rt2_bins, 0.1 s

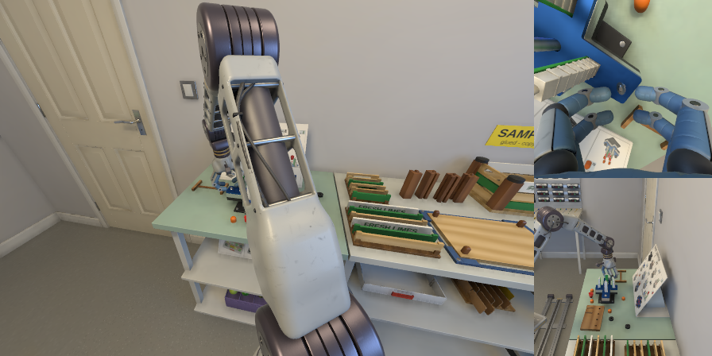R 821 -313 73, -1 -11 -99, 49 86 -10, 29, tips 18 -22 131, 18 23 131, -18 21 131, -18 -21 131. Base. Head -52 31. Camera 295 119 511, 52 -68 -51, -79 -61 0

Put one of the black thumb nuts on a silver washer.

0 128 128 128 128 128 128 199 128 128 128 128 127 128 128 128 128 128 128 128 128 128 128 128 128
